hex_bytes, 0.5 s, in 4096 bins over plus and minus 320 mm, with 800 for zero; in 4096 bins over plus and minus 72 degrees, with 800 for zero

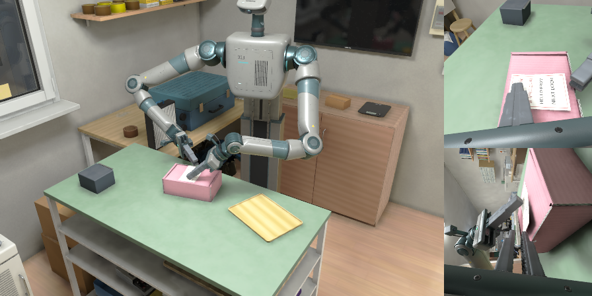R -140 893 1549, 45 15 -88, 6 98 20, 12. L -155 904 1438, -74 66 9, 12 0 99, 0. Base. Camera 1000, -1 47 88, 100 2 0

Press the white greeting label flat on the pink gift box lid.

7E67CE745800800800E76800800800800800800FFD800800800
